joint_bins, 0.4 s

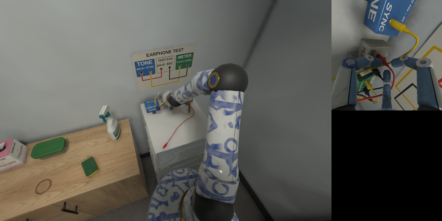R joints 21 39 29 112 29 -20 -40, 681 29 72, 76 5 -64, 64 1 76, 23, tips 0 -19 133, 17 10 132, -17 10 132. Torso joints 551. Base. Head -9 48. Camera 18 139 694, 66 -10 -74, -16 -99 0

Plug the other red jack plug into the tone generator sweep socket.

131 123 130 134 126 127 130 46 128 128 128 128 128 128 128 128 128 128 128 128 128 128 128
